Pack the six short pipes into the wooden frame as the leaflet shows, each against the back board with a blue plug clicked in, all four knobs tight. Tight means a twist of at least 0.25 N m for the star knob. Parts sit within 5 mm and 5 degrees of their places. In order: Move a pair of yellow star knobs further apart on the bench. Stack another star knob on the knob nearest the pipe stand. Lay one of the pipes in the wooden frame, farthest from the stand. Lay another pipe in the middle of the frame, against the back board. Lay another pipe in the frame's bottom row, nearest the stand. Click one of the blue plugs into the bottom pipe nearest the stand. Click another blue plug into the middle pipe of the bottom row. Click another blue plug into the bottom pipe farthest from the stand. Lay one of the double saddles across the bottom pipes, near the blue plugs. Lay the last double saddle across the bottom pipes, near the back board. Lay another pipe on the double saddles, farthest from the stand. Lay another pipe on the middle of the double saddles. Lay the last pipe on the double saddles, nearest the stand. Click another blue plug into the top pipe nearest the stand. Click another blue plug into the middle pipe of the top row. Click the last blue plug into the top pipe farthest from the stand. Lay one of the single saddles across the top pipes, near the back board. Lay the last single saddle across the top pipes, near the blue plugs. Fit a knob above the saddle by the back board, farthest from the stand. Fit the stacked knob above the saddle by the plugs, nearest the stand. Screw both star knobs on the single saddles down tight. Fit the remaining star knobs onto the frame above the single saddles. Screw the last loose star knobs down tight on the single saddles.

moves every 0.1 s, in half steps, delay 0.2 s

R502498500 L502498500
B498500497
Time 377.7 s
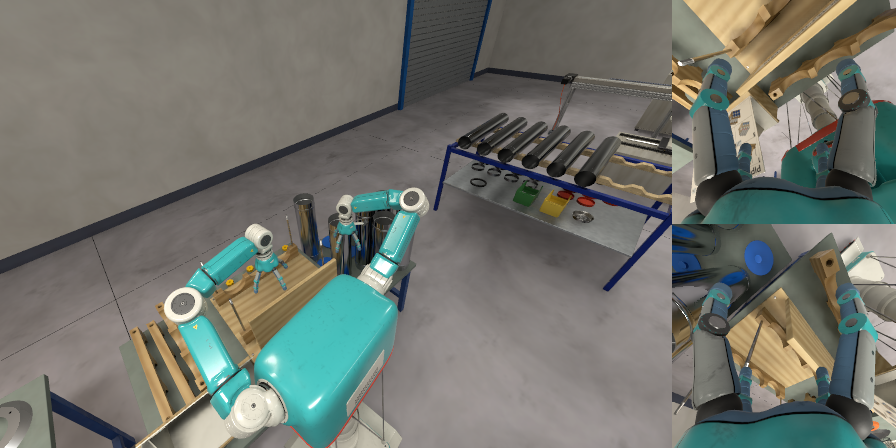C539 R502729490500600500436500423126t500427623i572500623m500572623r428500623e566656461 L428708421500600500563500577126t500573623i573500623m500427623r427500623e388665361

B492500490
B484500479
B476500469
B468500459
R503496496 B461499448
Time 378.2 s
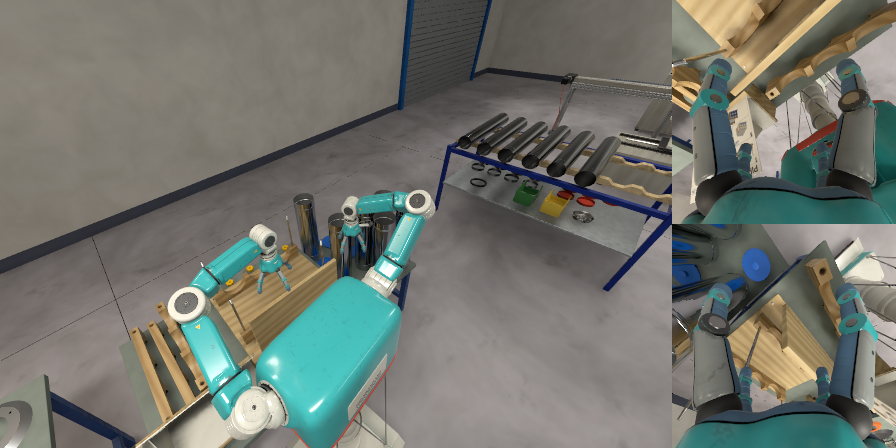C539 R516729482500600500431500427126t500427623i572500623m500572623r428500623e575656452 L438708418500600500568500573126t500573623i573500623m500427623r427500623e394665361

R504498498 B455499438
B450499426
R504496498 L504496498 B445499416
B441499407
L504496498 B439499400
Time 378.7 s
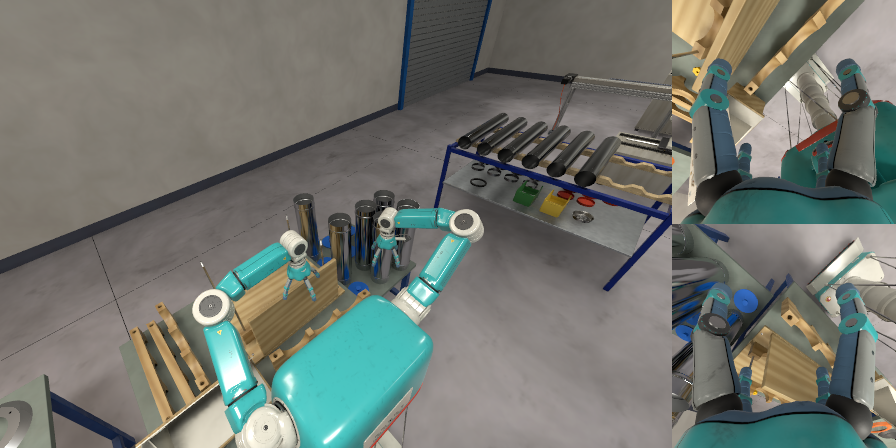C539 R559729454500600500419500442126t500427623i572500623m500572623r428500623e608655414 L469708406500600500581500559126t500573623i573500623m500427623r427500623e413665358

B437498396
R500498498500502500500 B436498393
B438497393
B440496395
B443496396
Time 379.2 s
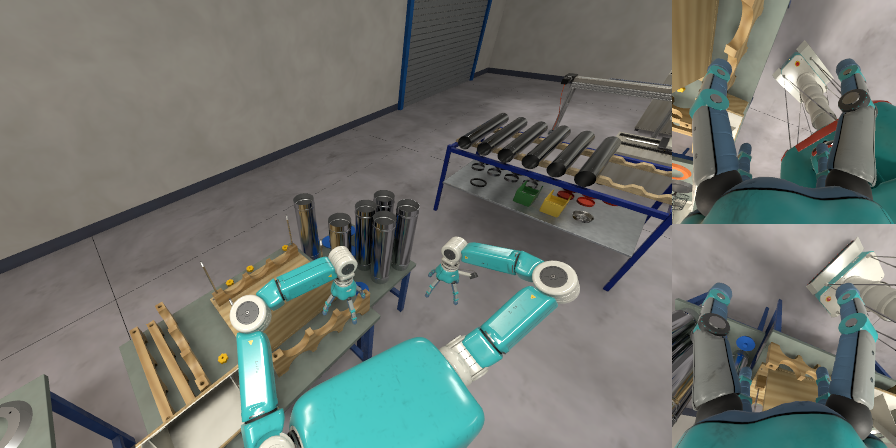C539 R602729408499600500406499465126t500427623i572500623m500572623r428500623e643655352 L504708384500600500593500537126t500573623i573500623m500427623r427500623e440665351

B447496401
B452495407
R498498502 B458495414
B464495420
L499500504 B470495428
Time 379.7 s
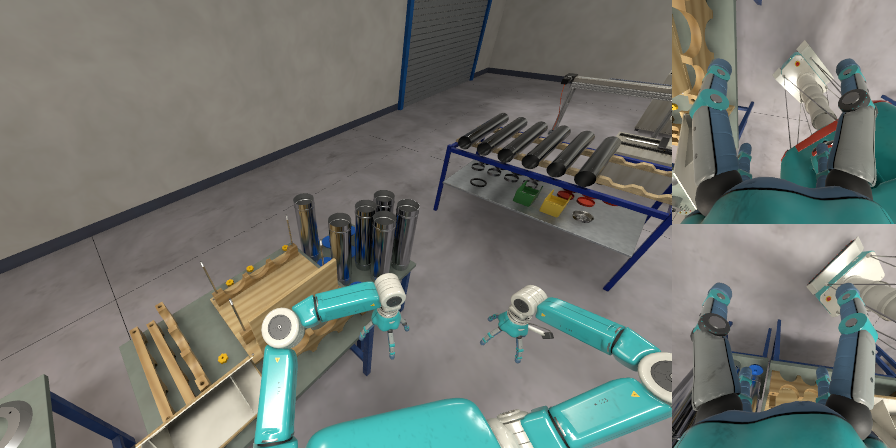C539 R634729354499600500401499490126t500427623i572500623m500572623r428500623e658655294 L533708356500600500599500512126t500573623i573500623m500427623r427500623e462665342

B478494439
R496498502 B486493450
B493493463
R500500504500498500500 L499498504 B501493475
R499498504 B509492479
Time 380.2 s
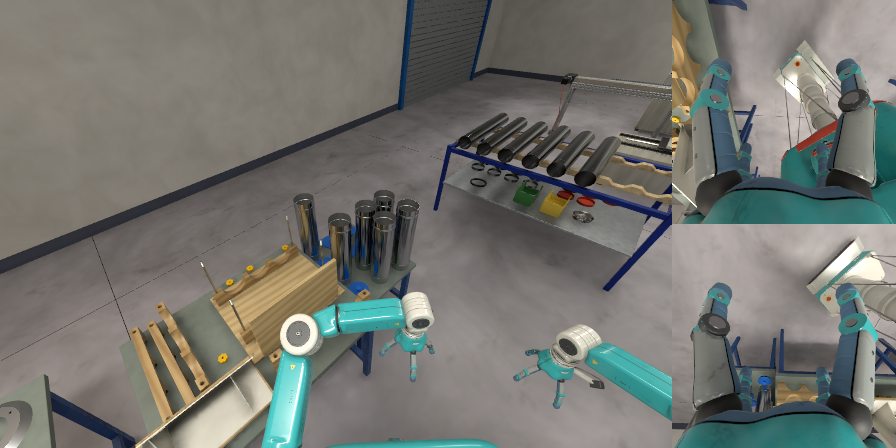C539 R645729332499600501400499503126t500427623i572500623m500572623r428500623e661655265 L545708347500600500600500499126t500573623i573500623m500427623r427500623e472665340

B516492480
L502500502 B522492481
B528491478
B534491470
R500498500 B540490462
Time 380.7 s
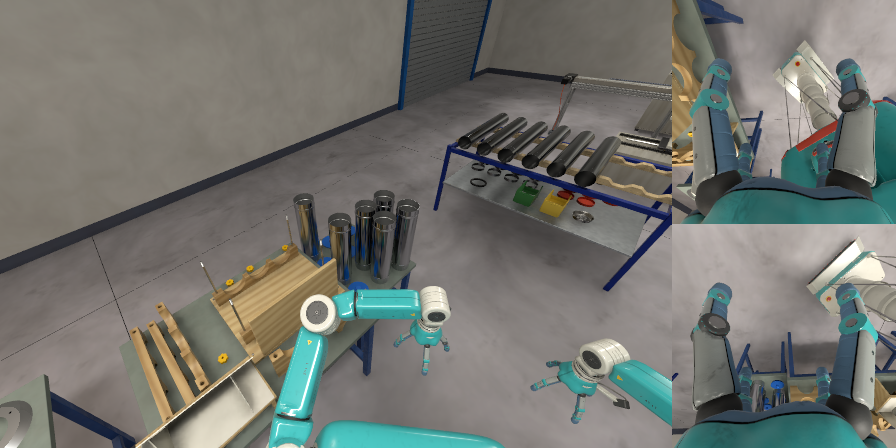C539 R655729325500600501402500518126t500427623i572500623m500572623r428500623e661656256 L558708355500600500599500484126t500573623i573500623m500427623r427500623e485665357

B545489454
R502498500 B548488448
B551487444
B553485442
B553483440
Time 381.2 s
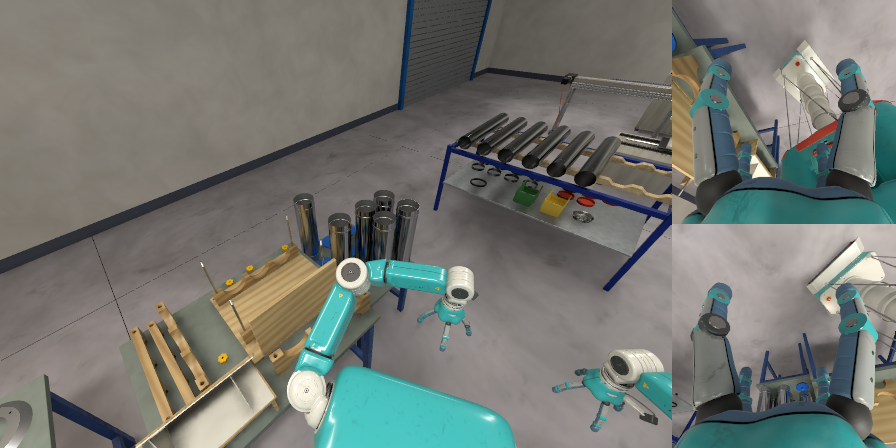C539 R668729319500600501408500539126t500427623i572500623m500572623r428500623e659655250 L581708370500600500593500462126t500573623i573500623m500427623r427500623e512665390

B553482441
B551480445
B549479449
B546477453
B541476458
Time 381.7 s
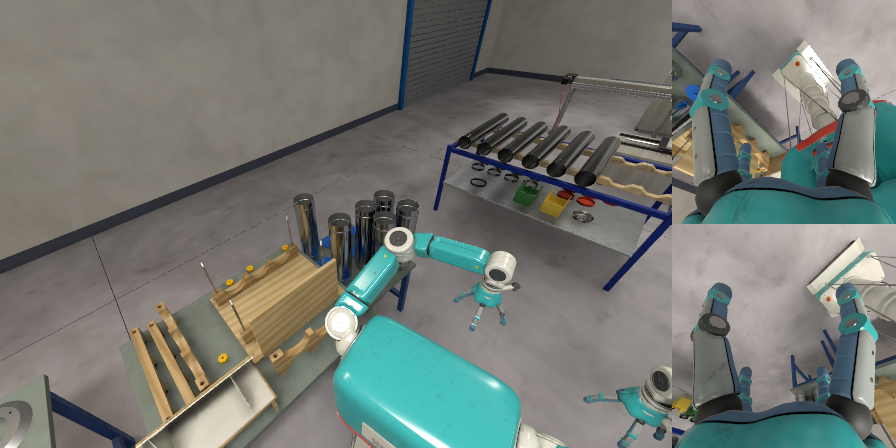C539 R684729306500600501425500566126t500427623i572500623m500572623r428500623e654655243 L617708381500600500576500435126t500573623i573500623m500427623r427500623e554665420

B537474465
B531473474
R500498500 B524472483
B518470493
B512469502
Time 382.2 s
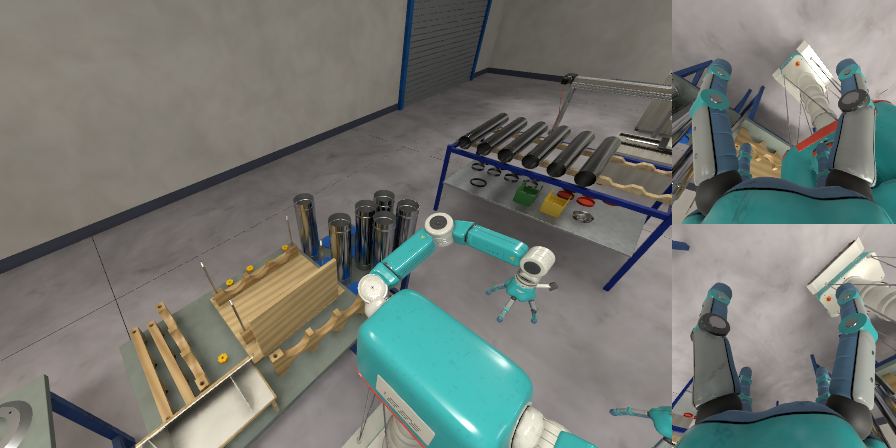C539 R691729296500600501438499579126t500427623i572500623m500572623r428500623e649655240 L639708383500600500563500422126t500573623i573500623m500427623r427500623e587665433

B505468512
R496496499 B503468519
B505469507
B511469504
R504500498 B518469514
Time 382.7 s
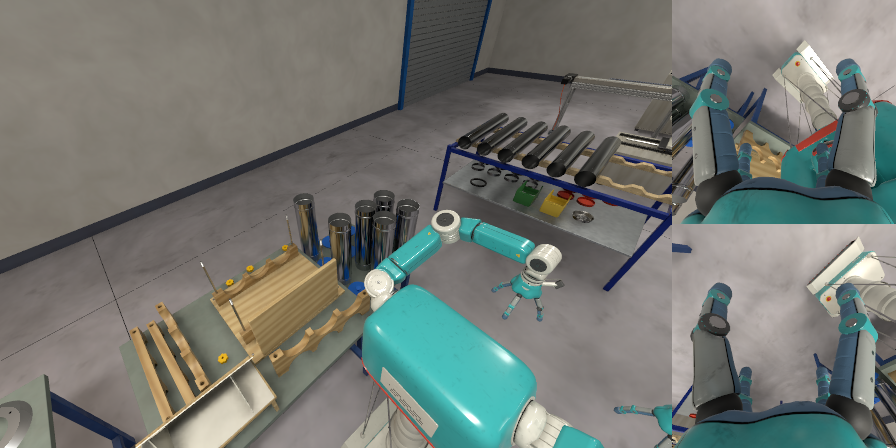C539 R693729297500600501439500579126t500427623i572500623m500572623r428500623e651656242 L642708384500600500562500421126t500573623i573500623m500427623r427500623e591665436

B524470523
B529470528
B534471532
R500498500 L500498500 B539472537
B543474540
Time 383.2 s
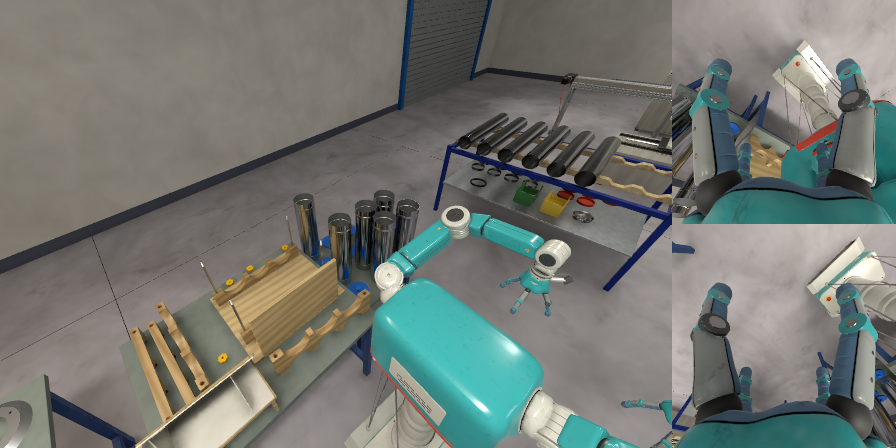C539 R706729306500600501439500579126t500427623i572500623m500572623r428500623e661656249 L654708393500600500562500422126t500573623i573500623m500427623r427500623e603665443

B547475541
B552477543
B556479544
B559481545
R500498502 B563483547
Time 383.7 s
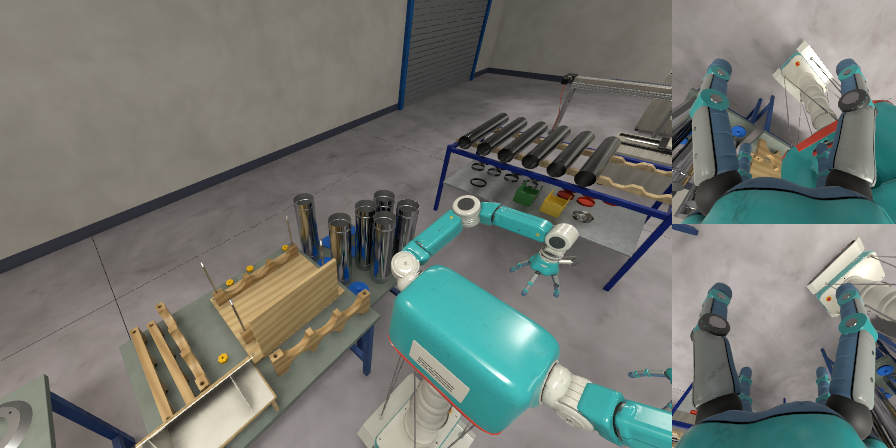C539 R729729329500600501435500576126t500427623i572500623m500572623r428500623e686656269 L673708414500600500566500425126t500573623i573500623m500427623r427500623e619665461

L498498500 B565485547
B567487547
B569489548
B571492549
R498498500 B572494549
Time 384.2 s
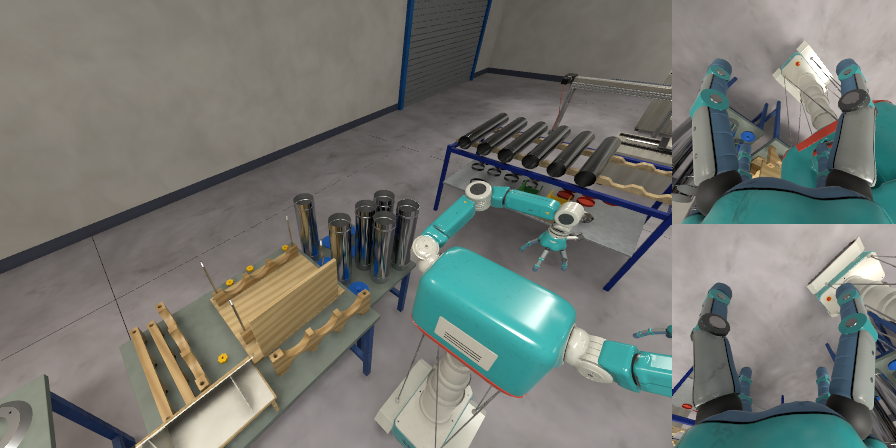C539 R755729359500600501431500572126t500427623i572500623m500572623r428500623e719656299 L694708440500600500570500429126t500573623i573500623m500427623r427500623e639665486

B572496549
B573499548
B573501544
B572502538
B572503533
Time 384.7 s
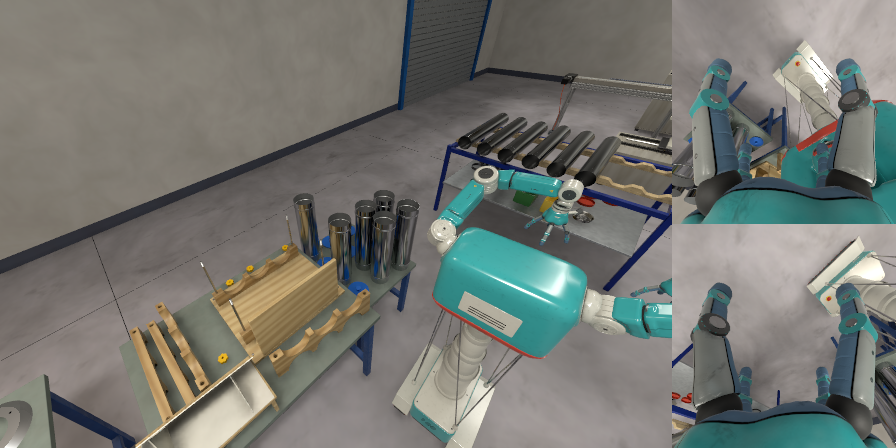C539 R788729407500600501423500564126t500427623i572500623m500572623r428500623e756656338 L719708480500600500578500437126t500573623i573500623m500427623r427500623e657665516

B571504529
B569505525
B568506521
R498498498 B566507515
R500498496 B563507509
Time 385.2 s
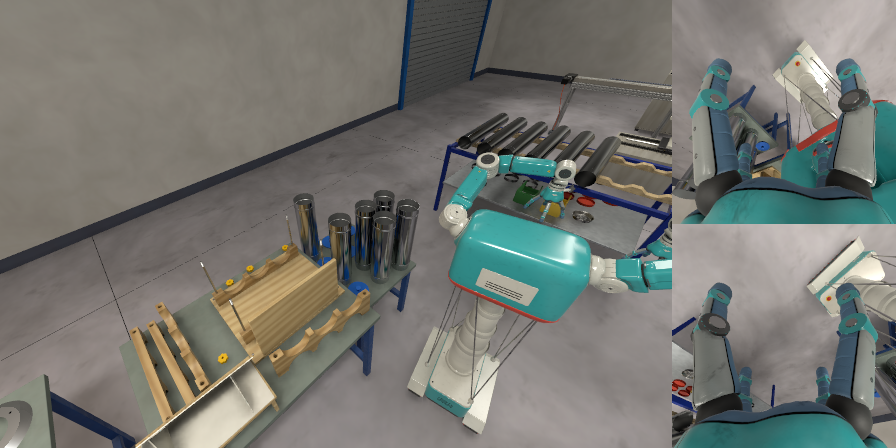C539 R811729448500600501417500556126t500427623i572500623m500572623r428500623e789656381 L734708513500600500584500445126t500573623i573500623m500427623r427500623e670665547

B559507503
B556507500
R496496497 B553507495
B548507492
B544507491
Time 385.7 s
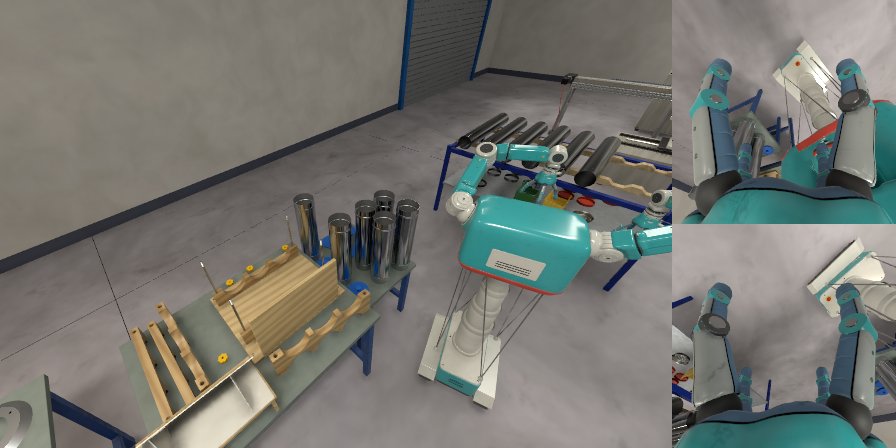C539 R829729490500600501412500548126t500427623i572500623m500572623r428500623e811656418 L747708549500600499588500453126t500573623i573500623m500427623r427500623e680665573

B541507489
B537506488
B532506487
B527506486
B522506484
